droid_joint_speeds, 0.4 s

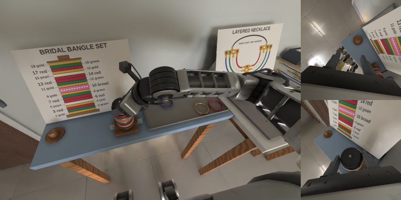R joints 66 33 -77 127 -133 64 38, 391 38 138, 40 59 -70, 82 -57 0, 67. L joints 127 78 -111 115 -77 100 -98, 357 354 227, 0 0 -100, 70 -71 0, 60. Torso joints 381. Base. Head -11 48. Camera 117 -16 452, 65 -13 -75, -20 -98 0

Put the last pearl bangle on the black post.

[-0.02, 0.00, -0.02, -0.02, -0.03, 0.00, -0.01, 0.28, 0.00, 0.00, 0.00, 0.00, 0.00, 0.00, 0.00, 0.46, 0.000, 0.000, 0.000, 0.000, 0.00, 0.00]
